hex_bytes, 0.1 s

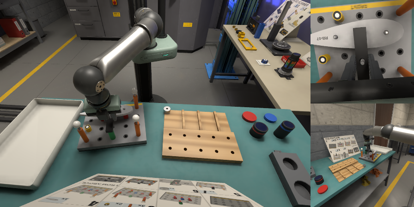R -181 452 381, -3 97 25, 99 0 13, 23. Base. Camera 538, -1 70 71, 100 1 0

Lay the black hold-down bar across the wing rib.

80080180081B7FD807A77800800800
